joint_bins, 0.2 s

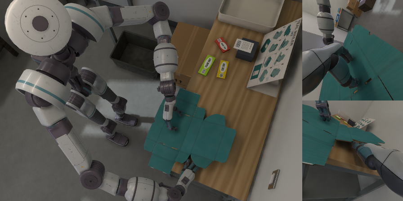R joints 48 32 -48 53 107 -57 -85, 740 -226 737, 8 25 -97, 31 91 26, 34, tips 71 128 92, 37 176 121, 6 190 126. L joints 52 48 -82 109 39 -27 -28, 556 47 803, 54 -5 -84, 2 100 -5, 77, tips 19 -8 153, 27 -105 154, 6 -106 154. Torso joints 563. Base. Camera 783 -402 2535, -23 28 -93, 91 39 -11

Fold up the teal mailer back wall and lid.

128 129 128 130 128 128 129 75 127 129 127 128 128 128 128 128 128 128 128 128 129 127 128 128 162 128 127 129 128 128 128 128 128 128 128 128 128 128
